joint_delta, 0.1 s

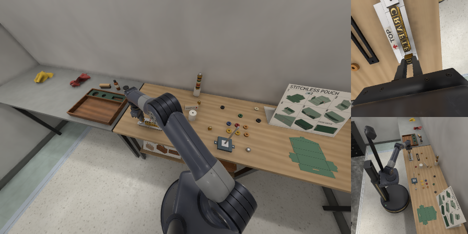R joints -55 69 41 0 70 146, 430 520 78, 0 0 -100, -100 2 0, 17. Torso joints 528. Base. Camera 13 173 745, 58 14 -80, 24 -97 0

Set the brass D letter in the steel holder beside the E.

R502499503500498498483 B500500500
